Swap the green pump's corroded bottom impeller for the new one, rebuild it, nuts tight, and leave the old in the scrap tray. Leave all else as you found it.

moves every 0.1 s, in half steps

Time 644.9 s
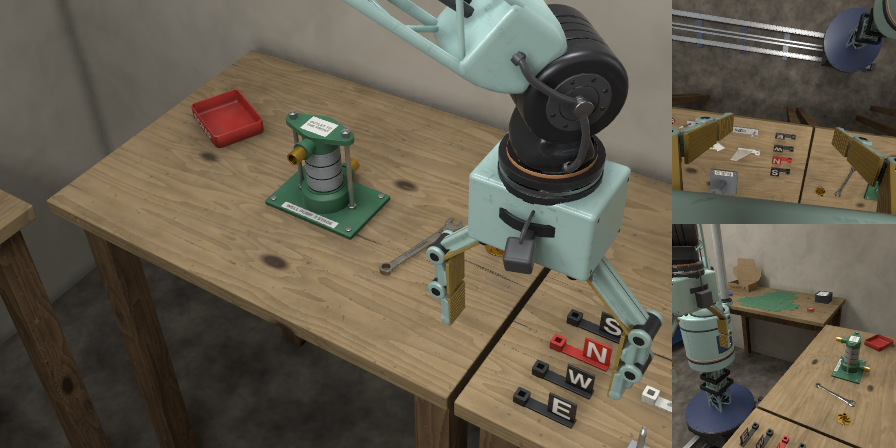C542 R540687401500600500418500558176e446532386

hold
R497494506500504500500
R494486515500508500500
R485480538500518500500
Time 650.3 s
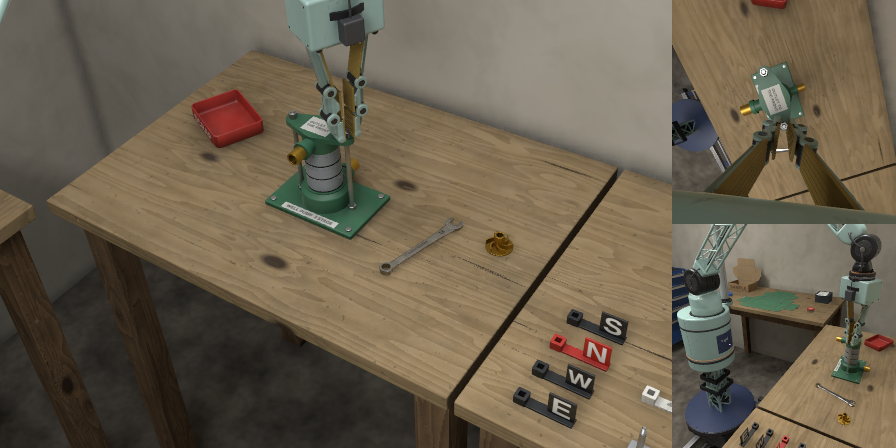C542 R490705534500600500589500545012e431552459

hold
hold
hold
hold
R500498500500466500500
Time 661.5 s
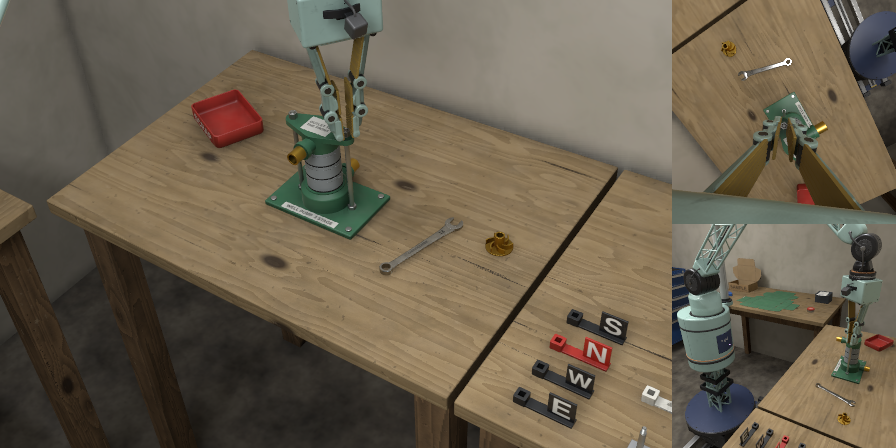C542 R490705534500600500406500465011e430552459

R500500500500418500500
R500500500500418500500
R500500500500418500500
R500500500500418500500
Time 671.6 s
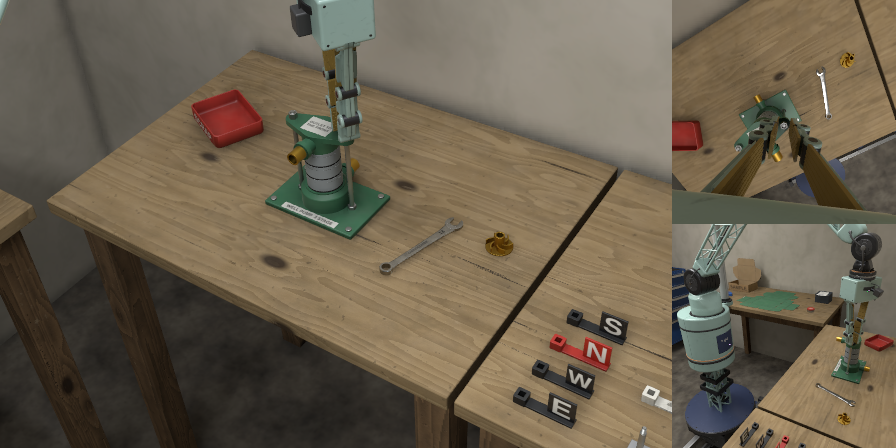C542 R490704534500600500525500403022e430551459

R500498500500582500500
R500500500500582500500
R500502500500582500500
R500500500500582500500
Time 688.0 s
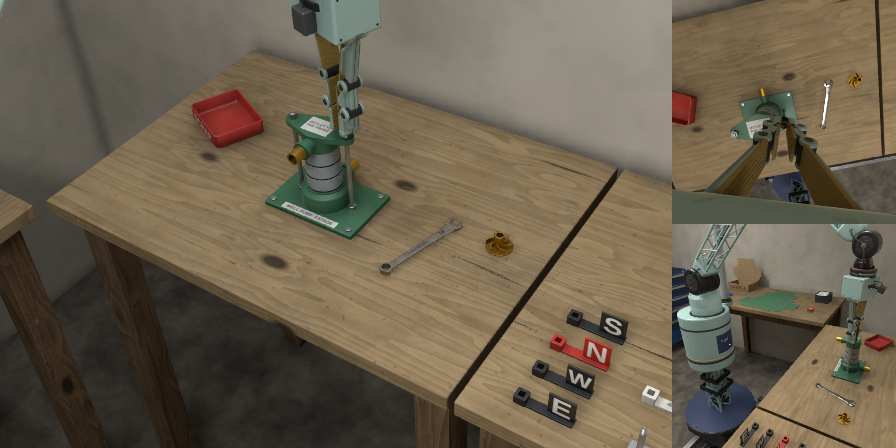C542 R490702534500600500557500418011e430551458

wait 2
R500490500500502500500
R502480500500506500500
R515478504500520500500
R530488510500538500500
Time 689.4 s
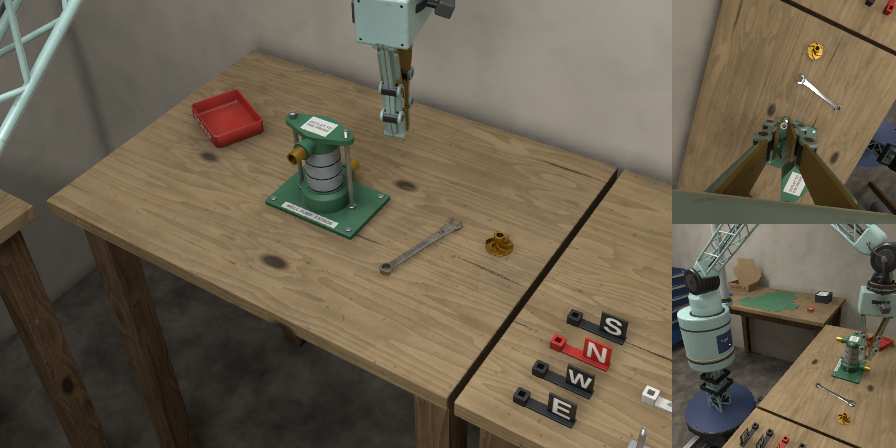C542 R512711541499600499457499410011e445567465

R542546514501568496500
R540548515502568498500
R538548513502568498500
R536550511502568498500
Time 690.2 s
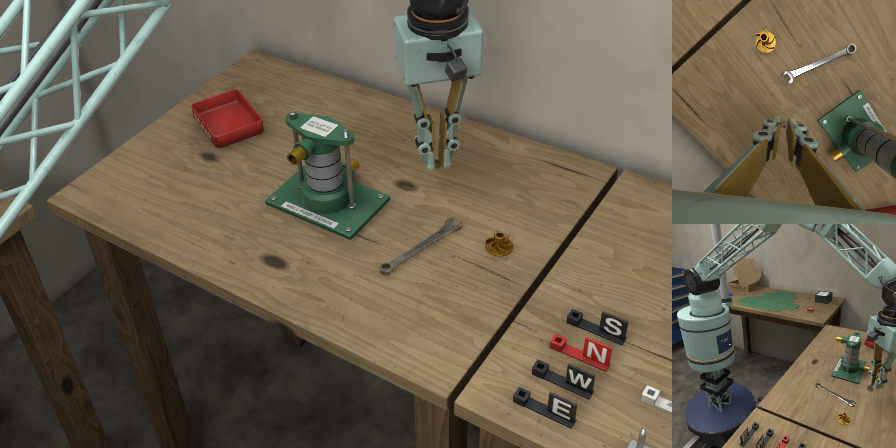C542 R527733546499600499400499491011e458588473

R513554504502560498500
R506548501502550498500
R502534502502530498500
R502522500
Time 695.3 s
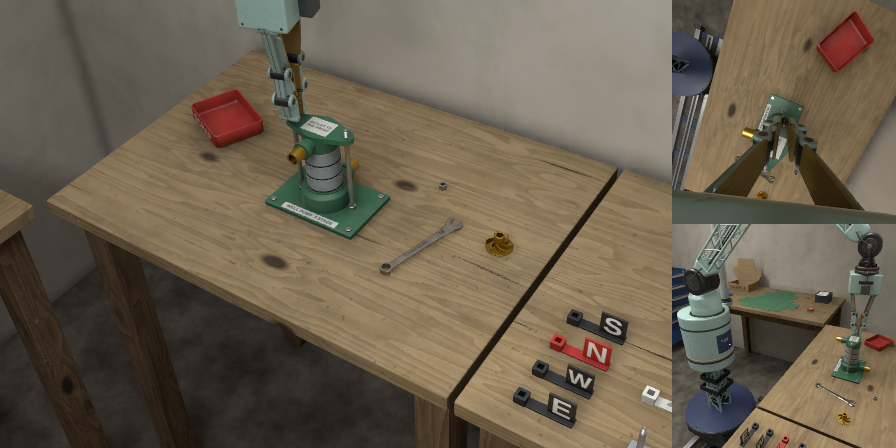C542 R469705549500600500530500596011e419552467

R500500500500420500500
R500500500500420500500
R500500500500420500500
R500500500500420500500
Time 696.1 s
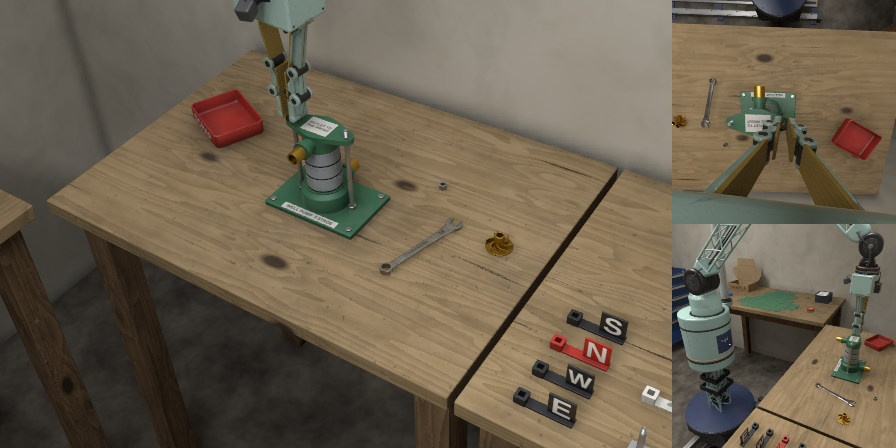C542 R469705549500600500420500560011e419552467

R500500500500418500500
R500500500500416500500
R500500500500416500500
R500500500500418500500
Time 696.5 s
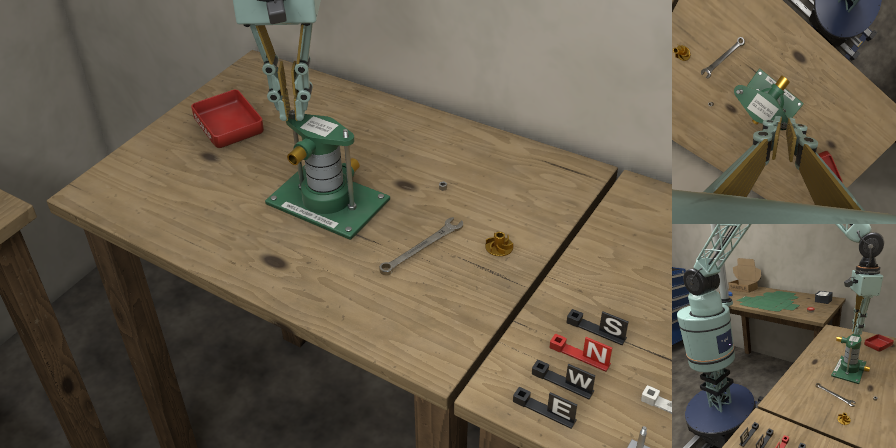C542 R469705549500600500400500502011e419552467

R500500500500418500500
R500500500500432500500
R500500500500454500500
R500500500500470500500
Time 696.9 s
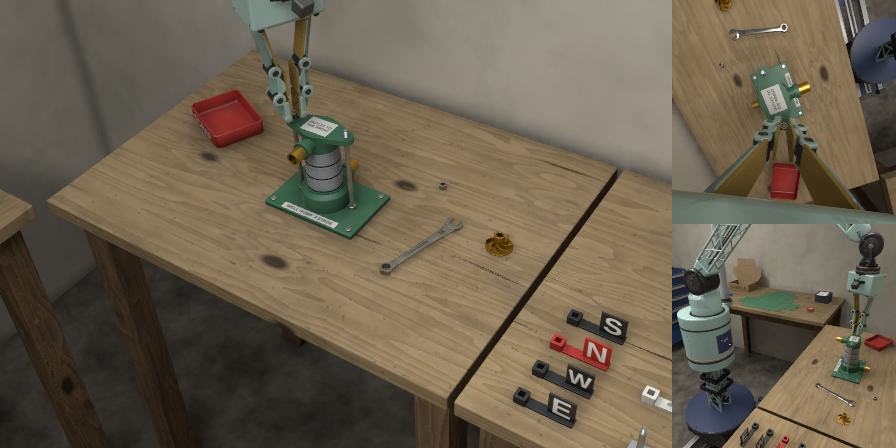C542 R469705549500600499411500454011e419552467

R500500500500474500500
R500500500500474500500
R500500500500472500500
R500500500500472500500
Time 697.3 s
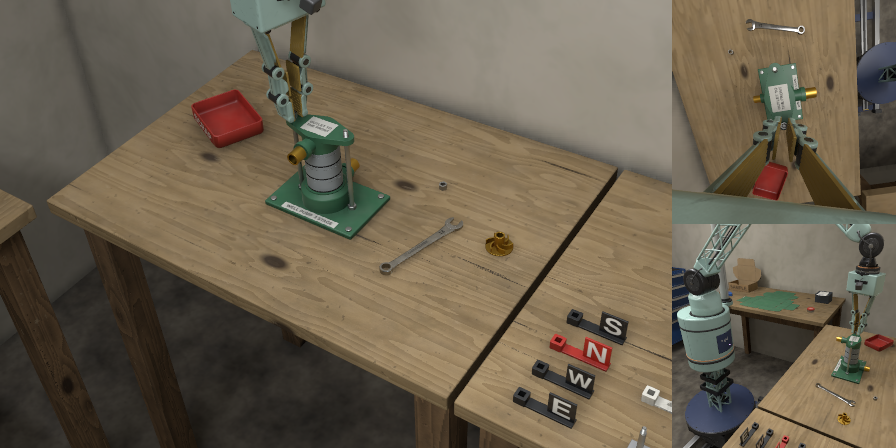C542 R469705549500600499423500437011e419552467

R500500500500470500500
R500500500500450500500
R500500500500430500500
R500500500500420500500
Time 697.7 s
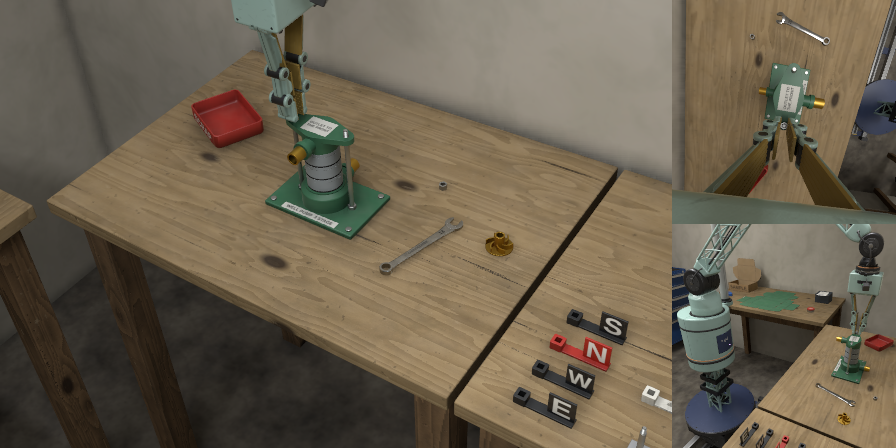C542 R469705549500600499451500413011e419552467

R500500500500418500500
R500500500500420500500
R500500500500440500500
R500500500500462500500
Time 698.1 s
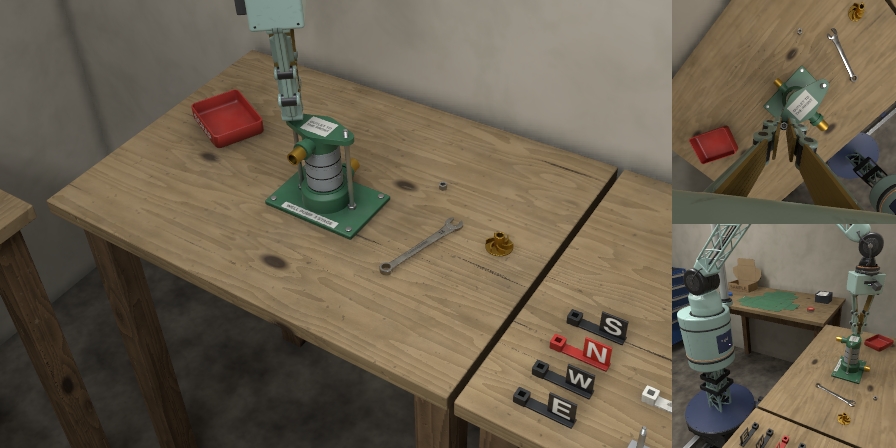C542 R469705549500600500505500400011e419552467

R500500500500472500500
R500500500500474500500
R500500500500474500500
R500500500500474500500
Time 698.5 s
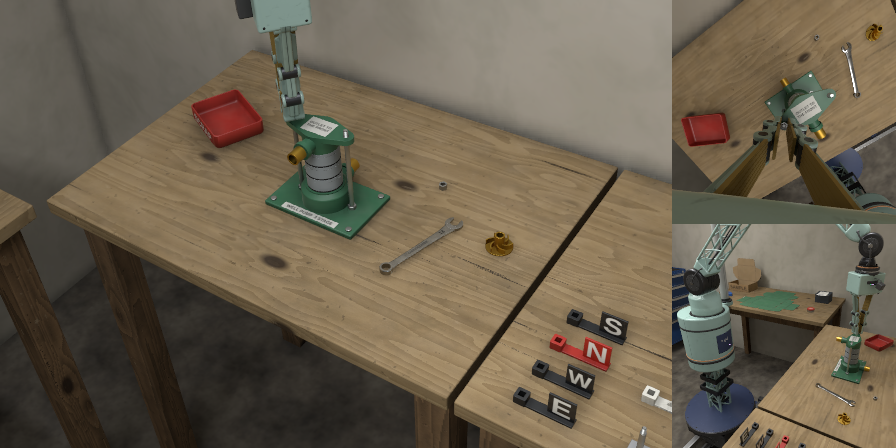C542 R469705549500600500525500403011e419552467

R500500500500474500500
R500500500500466500500
R500500500500444500500
R500500500500428500510
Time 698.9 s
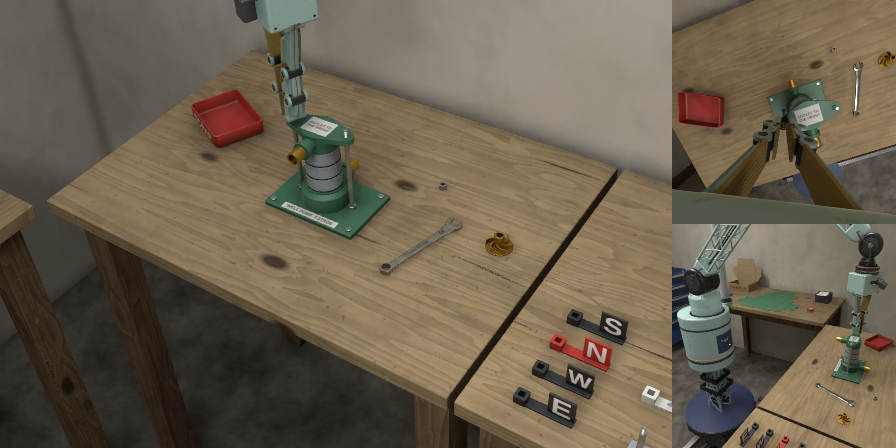C542 R469705549500600500547500412011e419552467

R500500500500446500500
R500500500500478500500
R500500500500496500500
hold
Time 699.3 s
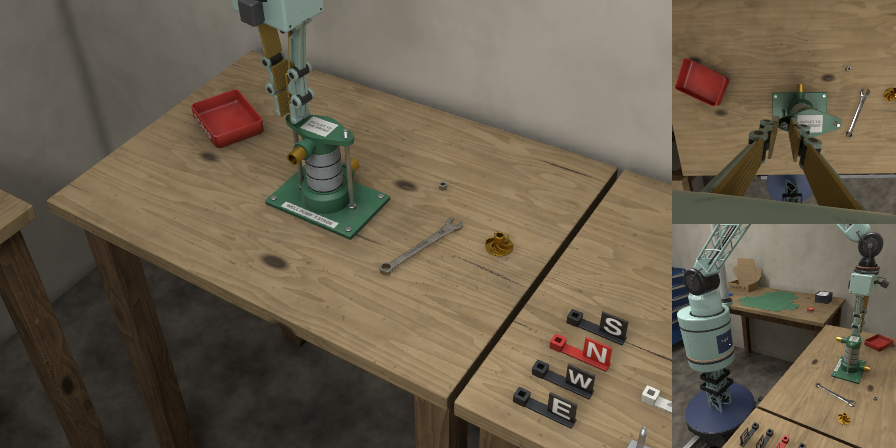C542 R469705549500600500572500431022e419552467

R500500500500526500500
R500500500500558500500
R500500500500578500500
R500500500500582500500
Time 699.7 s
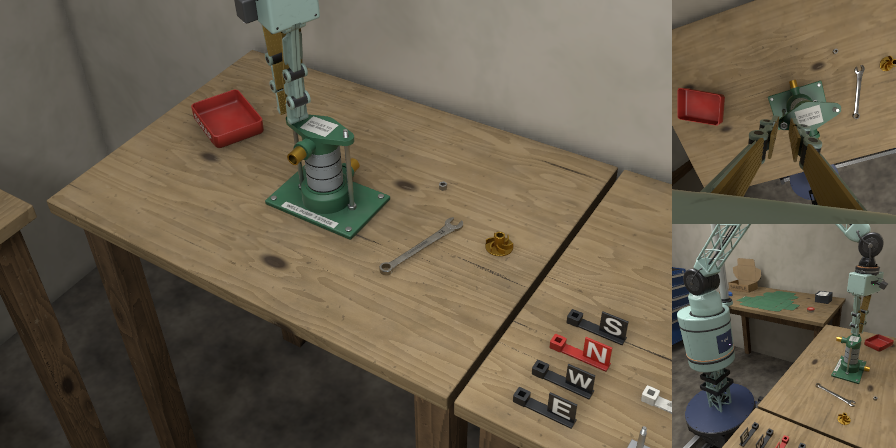C542 R469705549500600500543500410022e419552467

R500500500500582500500
R500500500500582500500
R500500500500582500500
R500500500500582500500
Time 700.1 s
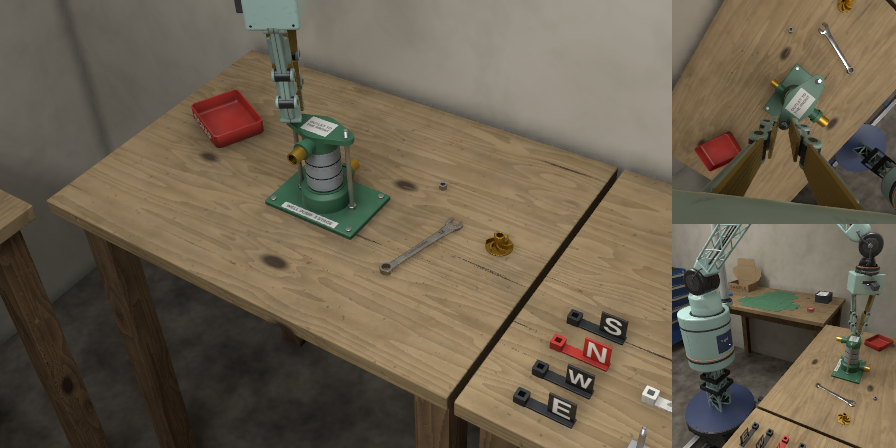C542 R469705549500600500482500402022e419552467

R500500500500582500500
R500500500500582500500
R500500500500582500500
R500500500500582500500
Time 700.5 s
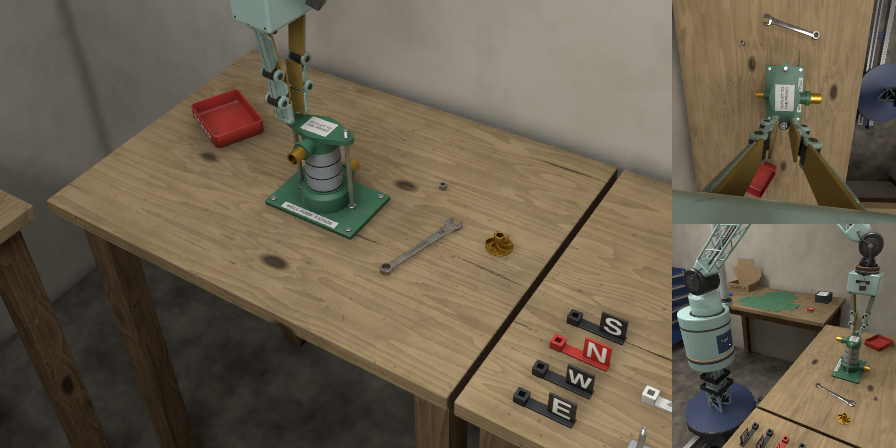C542 R469705549500600500428500430022e419552467

R500500500500580500500
R500500500500580500500
R500500500500582500500
R500500500500582500500
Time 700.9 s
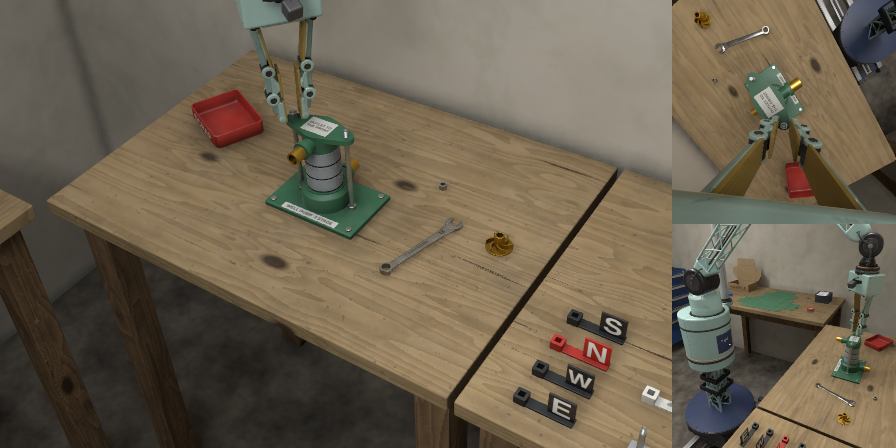C542 R469705549500600500401500485022e419552467

R500500500500582500500
R500500500500582500500
R500500500500582500500
R500500500500582500500
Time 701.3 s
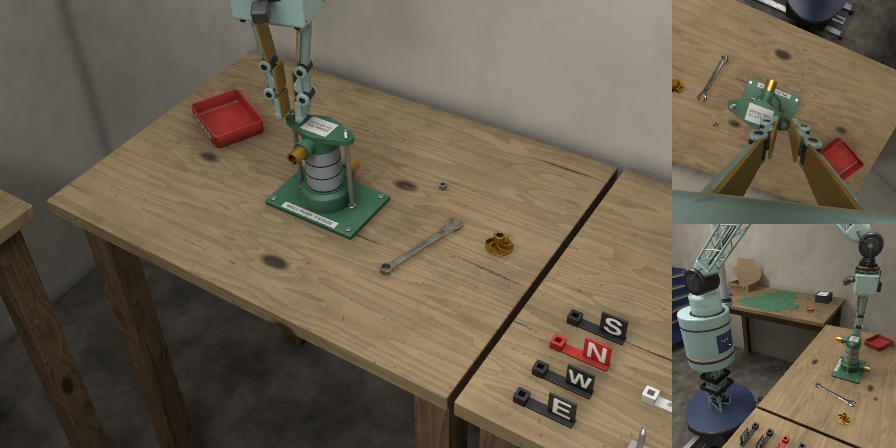C542 R469705549500600500408500538022e419552467

R500500500500582500500
R500500500500582500500
R500500500500580500500
R500500500500580500500
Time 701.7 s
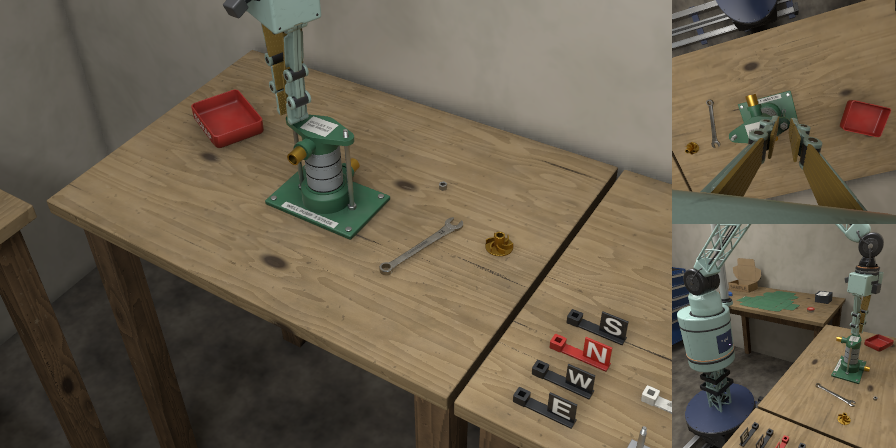C542 R469705549500600500453500589022e419552467

R500500500500582500500
R500500500500582500500
R500500500500582500500
R500500500500582500500
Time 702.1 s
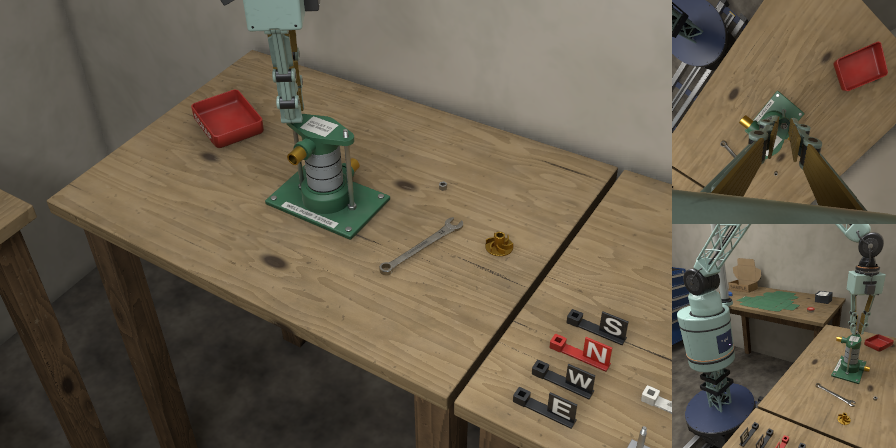C542 R469705549500600500514500599022e419552467

R500500500500582500500
R500500500500582500500
R500500500500580500500
R500500500500580500500
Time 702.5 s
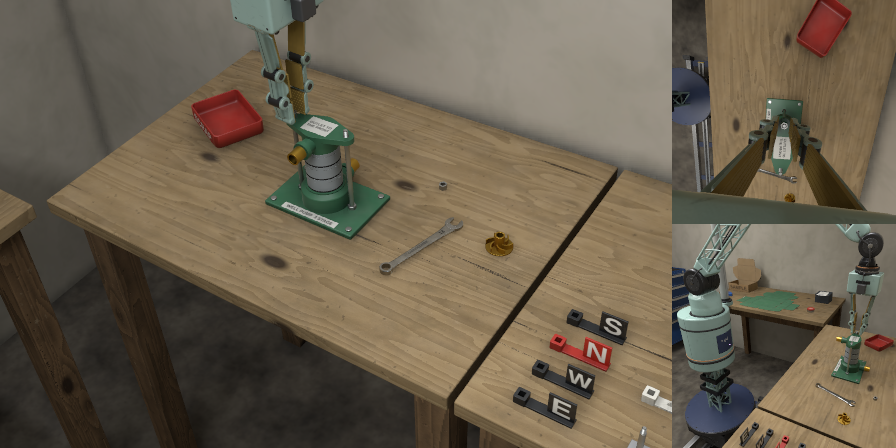C542 R469705549500600500569500573022e419552467

R500500500500582500500
R500500500500578500500
R500500500500550500500
R500500500500518500500
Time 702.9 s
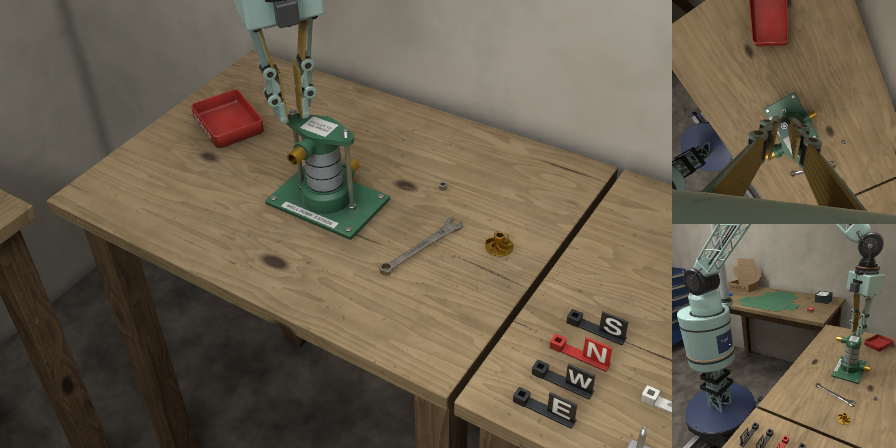C542 R469705549500600500596500529022e419552467

hold
hold
R500500500500500500500
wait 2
R500500500500500500478
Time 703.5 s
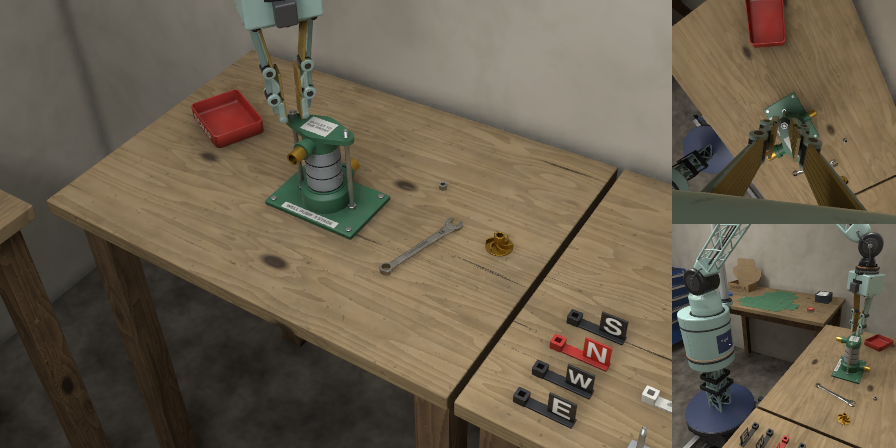C542 R469705549500600500596500527022e419552467

hold
hold
hold
hold
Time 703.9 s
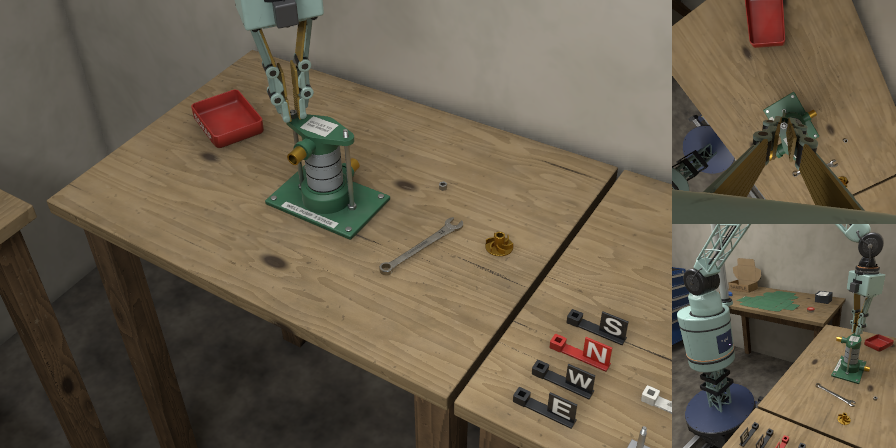C542 R469705549500600500596500527012e419552467

hold
R500498500500482500500
R500498500500448500500
R500498500500424500500
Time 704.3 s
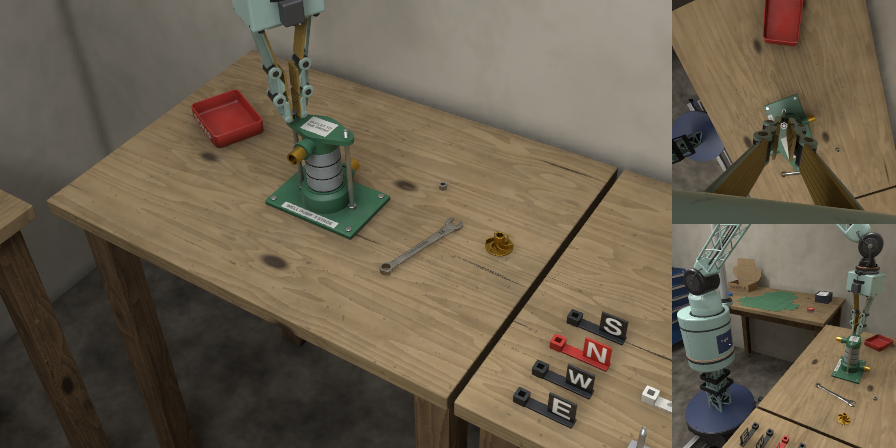C542 R469705549500600500586500551011e419552467

R500498500500418500500
R500498500500420500500
R500498500500420500500
R500498500500418500500
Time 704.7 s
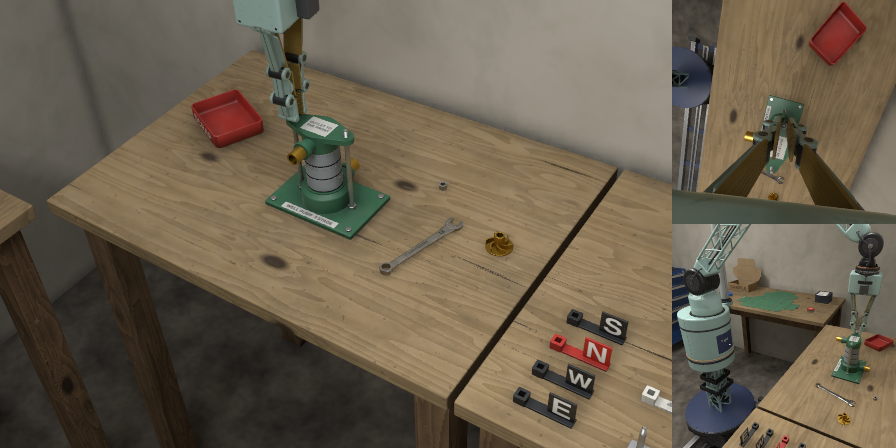C542 R469705549500600500548500588011e419552467

R500498500500418500500
R500498500500418500500
R500498500500418500500
R500498500500418500500
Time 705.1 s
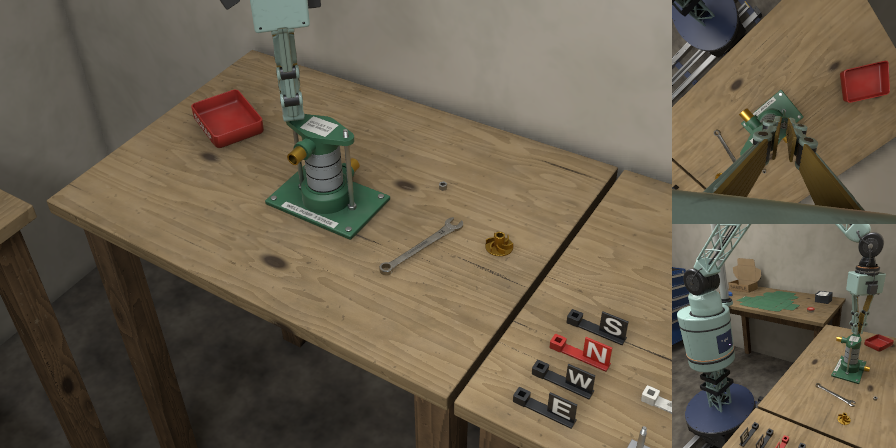C542 R469705549500600500488500599011e419552467

R500498500500418500500
R500498500500418500500
R500498500500418500500
R500498500500418500500
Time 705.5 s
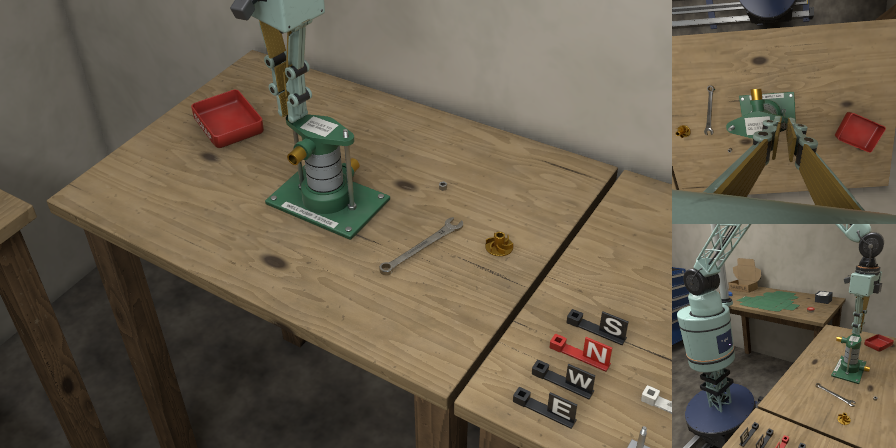C542 R469705549499600500427500568011e419552467

R500498500500418500500
R500498500500418500500
R500498500500418500500
R500498498500420500500
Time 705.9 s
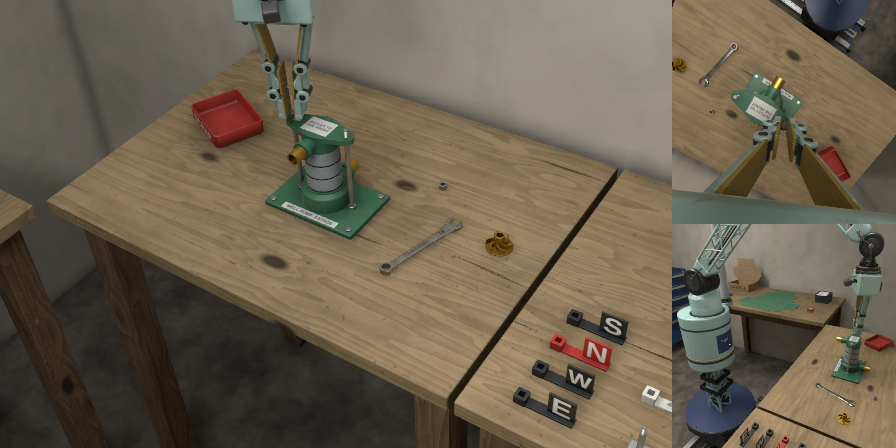C542 R469705549500600500401500513011e419552467

R500498498500420500500
R500498498502418500500
R500498500500418500500
R500498500500418500500
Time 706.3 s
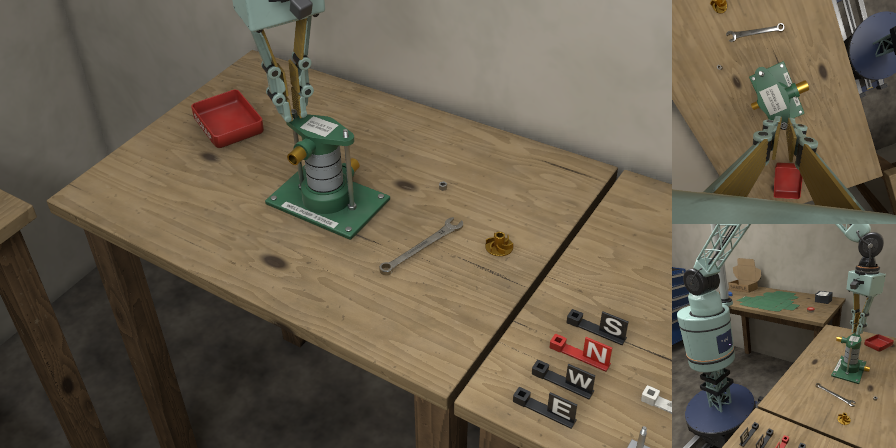C542 R469705549500600500412500453011e419552467

R500498500500418500500
R500498498500418500500
R500498500500418500500
R500498500500418500500
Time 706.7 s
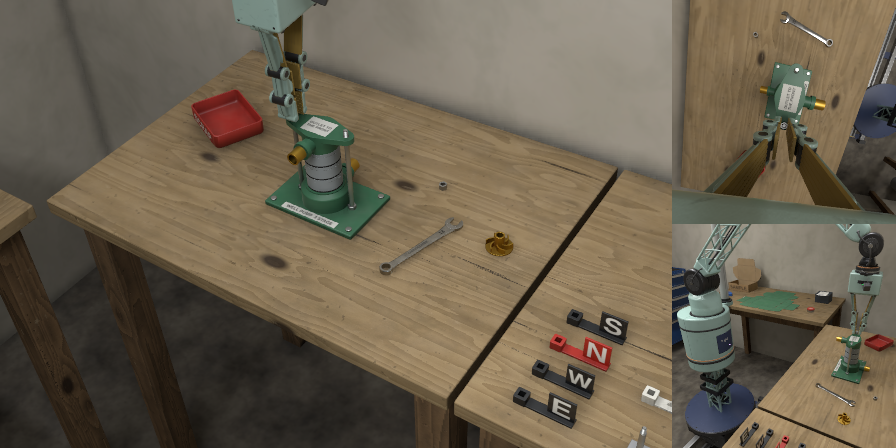C542 R469705549500600500456500410011e419552467

R500498500500420500500
R500498500500420500500
R500498500500418500500
R500498500500418500500
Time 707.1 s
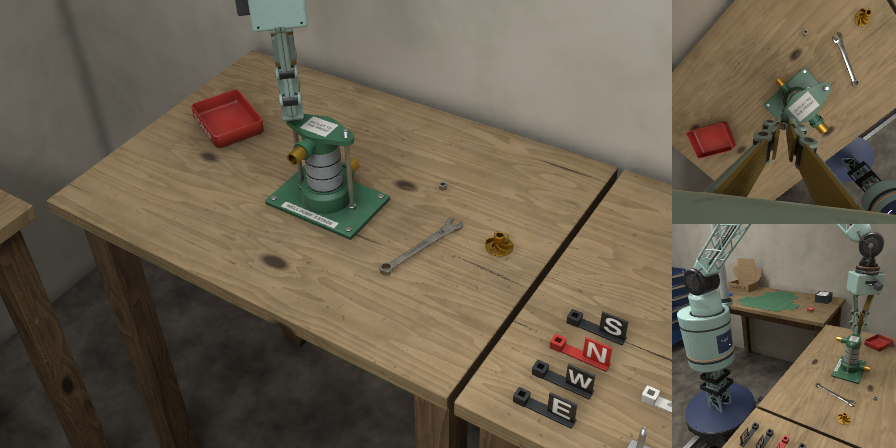C542 R469705549500600500516500401011e419552467

R500498500500418500500
R500498500500418500500
R500498500500420500510
R500498500500444500500
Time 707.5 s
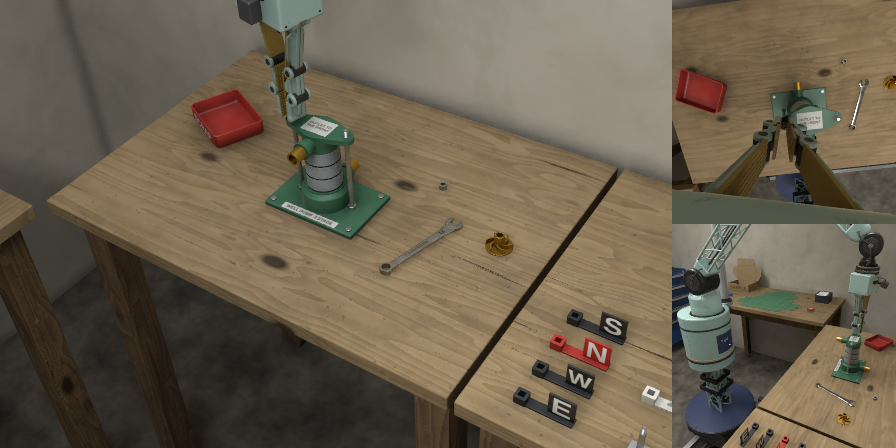C542 R469704549500600500568500427011e419552467

R500498500500476500500
hold
hold
R500502500500526500500
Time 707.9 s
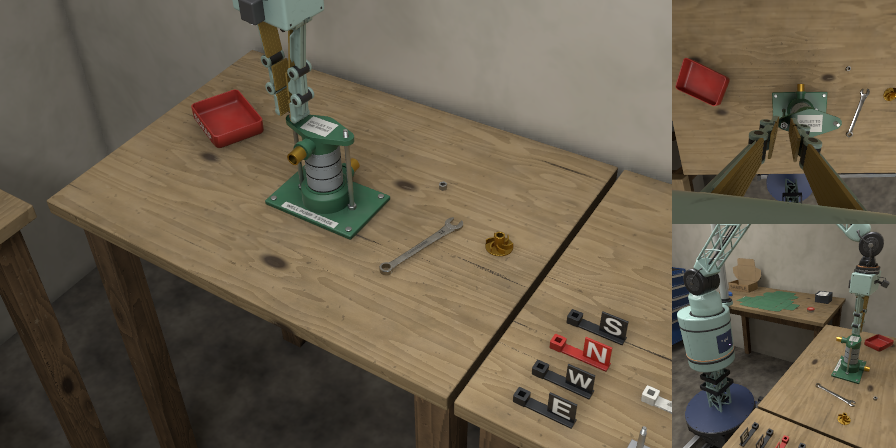C542 R469704549500600500571500429022e419552467

R500500500500558500500
R500500500500578500500
R500500500500582500500
R500500500500582500500
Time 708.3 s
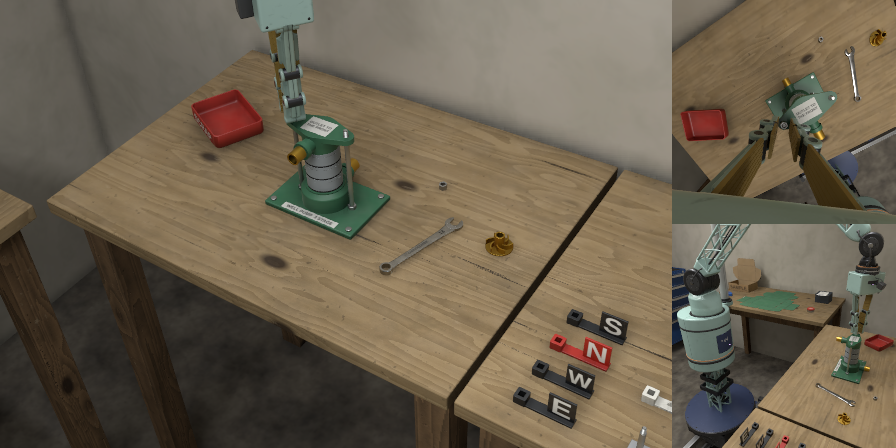C542 R469704549500600500521500402022e419552467

R500500500500582500500
R500500500500582500500
R500500500500582500500
R500500500500582500500
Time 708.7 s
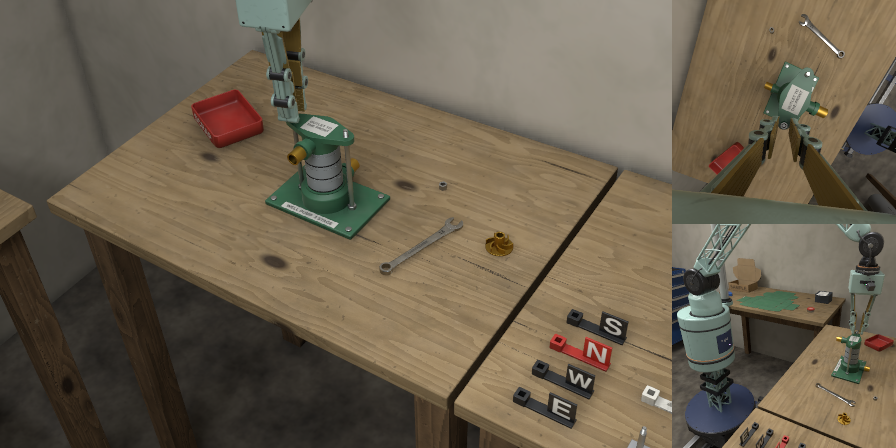C542 R469704549500600500460500408022e419552467

R500500500500582500500
R500500500500582500500
R500500500500582500500
R500500500500582500500
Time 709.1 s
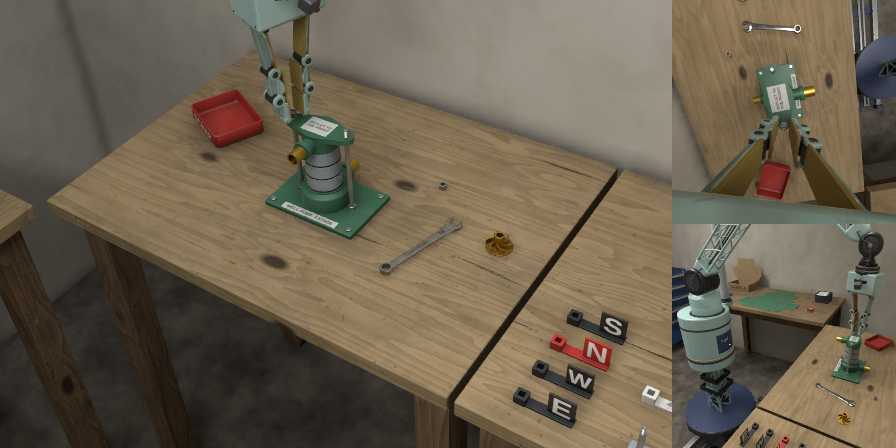C542 R469704549500600500414500449022e419552467

R500500500500580500500
R500500500500580500500
R500500500500582500500
R500500500500582500500
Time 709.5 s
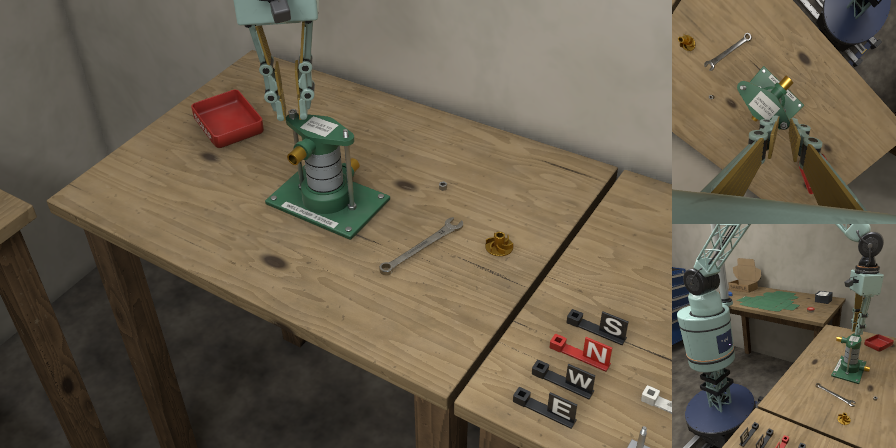C542 R469704549500600500400500500022e419552467

R500500500500582500500
R500500500500582500500
R500500500500582500500
R500500500500582500500
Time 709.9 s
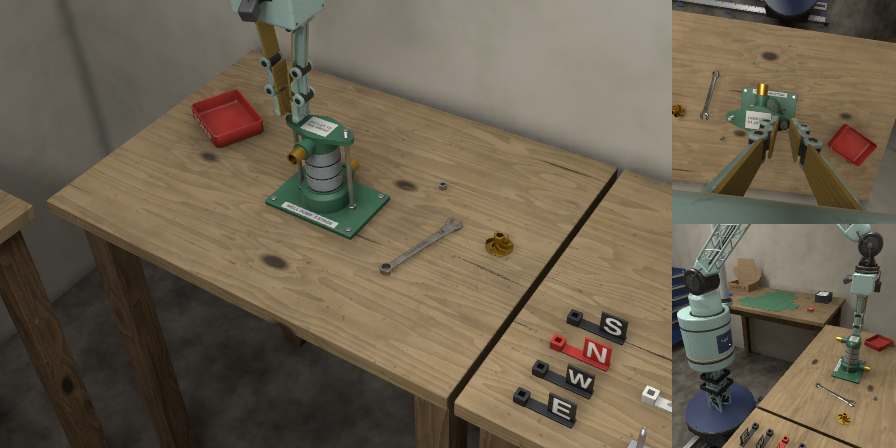C542 R469704549500600500424500565022e419551467

R500500500500580500500
R500500500500580500500
R500500500500582502500
R500500500500582502500
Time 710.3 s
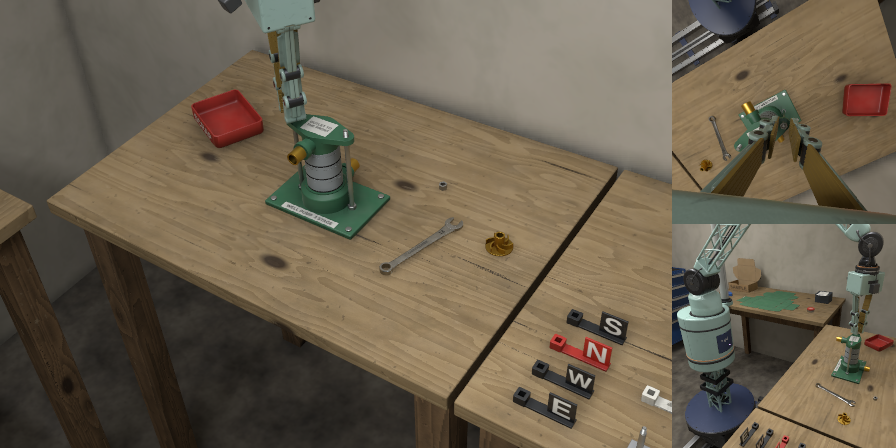C542 R469704549500600500475500597022e419552467

R502500500500582500500
R500500500500582500500
R500500500500582500500
R500500500500582500500
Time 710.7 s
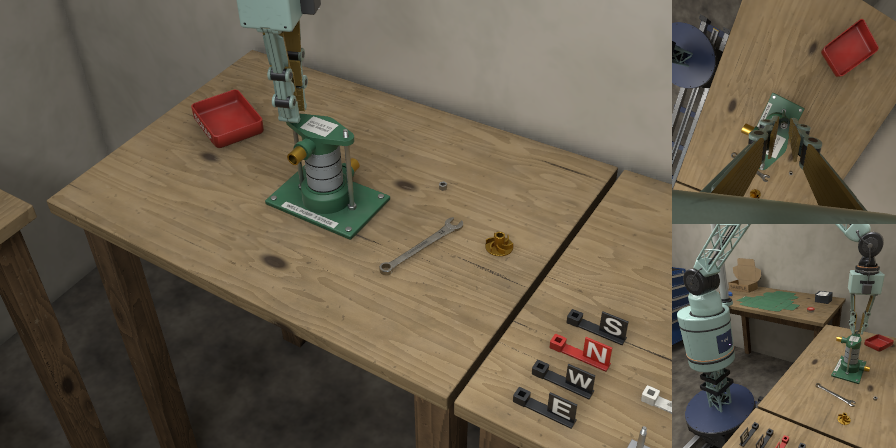C542 R469704549500600500529500596022e419552467

R500500500500580500500
R500500500500580500500
R500500500500582500500
R500500500500582500500
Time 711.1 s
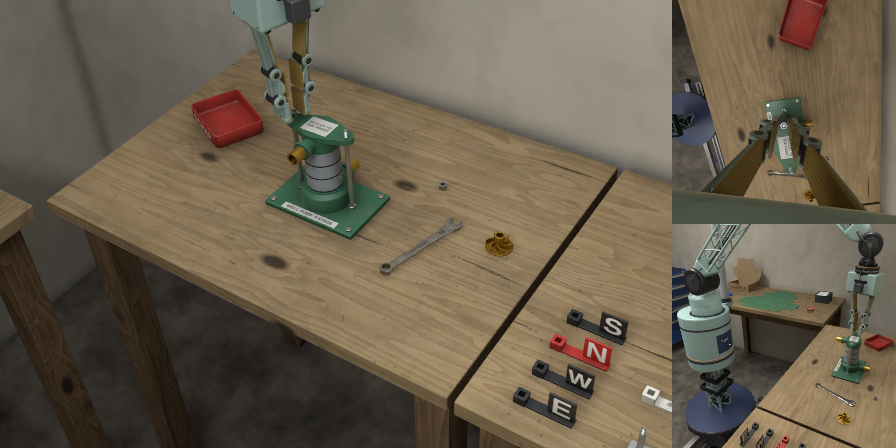C542 R469704549500600500584500555022e419552467

R500500500500578500500
R500500500500550500500
R500500500500518500500
hold
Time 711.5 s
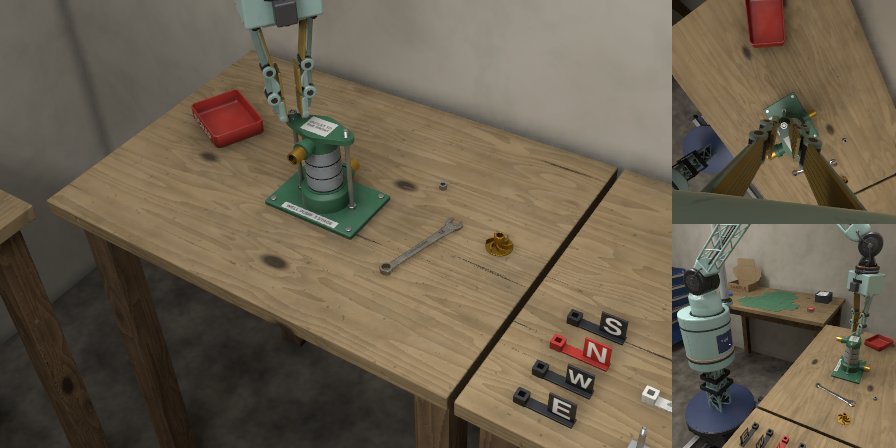C542 R469704549500600500596500527022e419551467

R500500500500500500500
hold
R500500500500500500478
hold
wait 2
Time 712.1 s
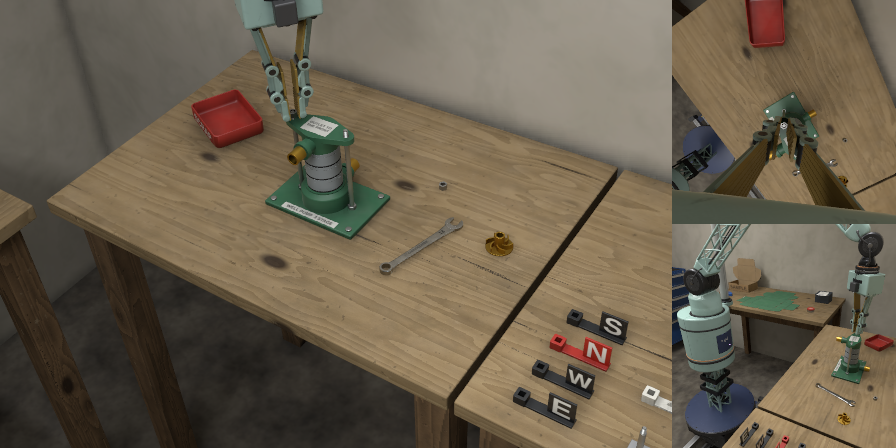C542 R469704549500600500596500527012e419552467

hold
hold
R500500500500496500500
R500500500500468500500
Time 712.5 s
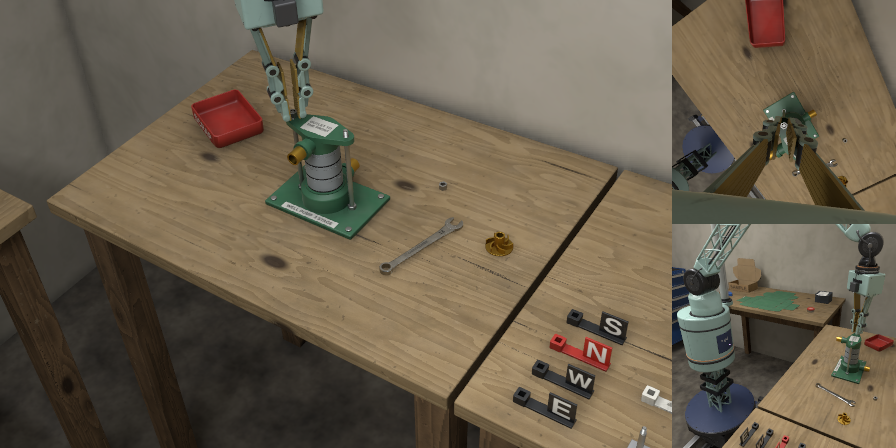C542 R469704549500600500596500528011e419552467

R500500500500436500500
R500500500500422500500
R500500500500420500500
R500500500500418500500
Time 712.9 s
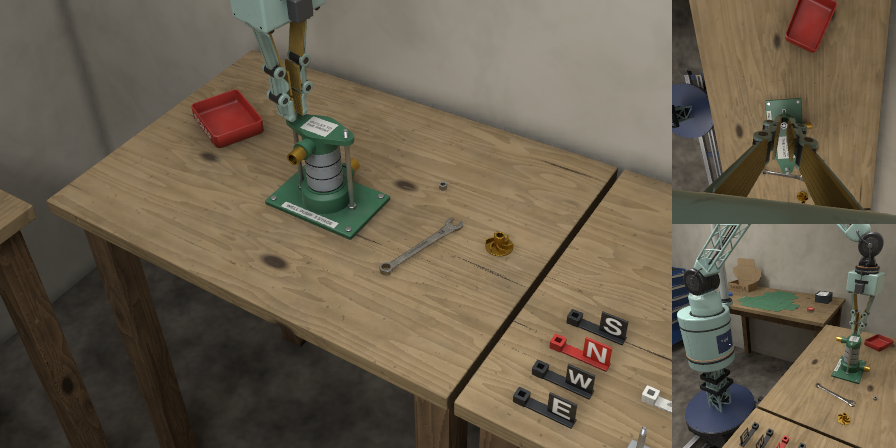C542 R469704549500600500568500573011e419552467

R500500500500418500500
R500500500500418500500
R500500500500418500500
R500500500500418500500
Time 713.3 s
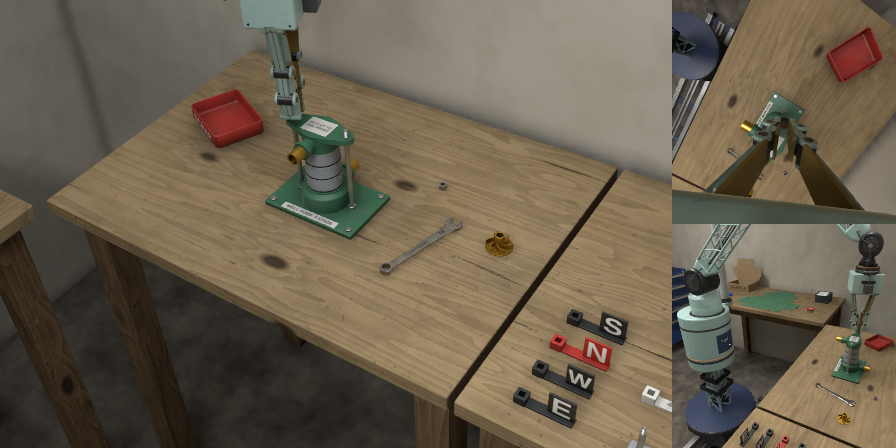C542 R469704549500600500513500599011e419552467

R500500500500418500500
R500500500500418500500
R500500500500418500500
R500500500500418500500
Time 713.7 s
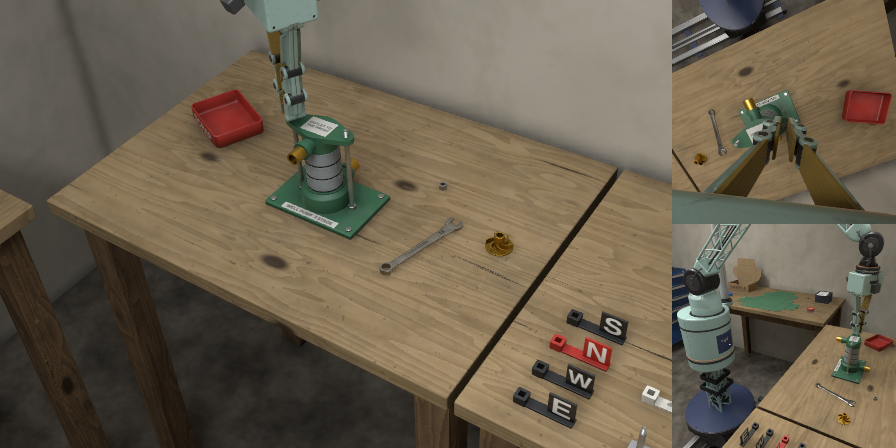C542 R469704549500600500452500588011e419552467

R500500500500420500500
R500500500500420500500
R500500500500418500500
R500500500500418500500
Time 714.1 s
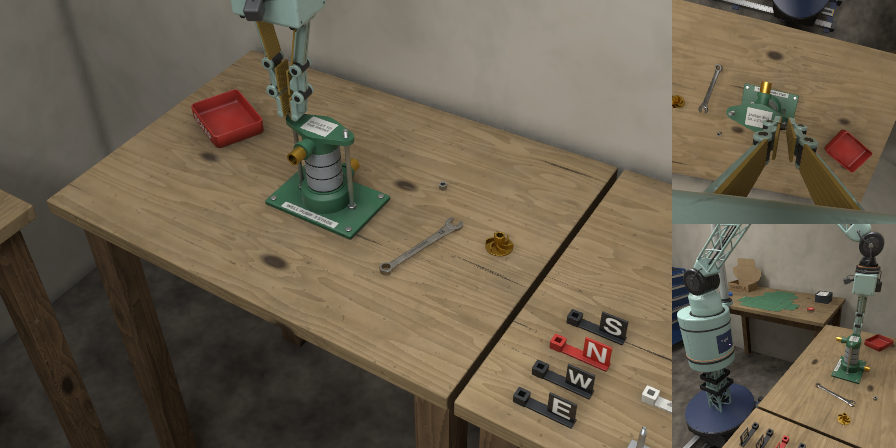C542 R469704549500600500410500544011e419552467

R500500500500418500500
R500500500500418500500
R500500500500418500500
R500500500500418500500
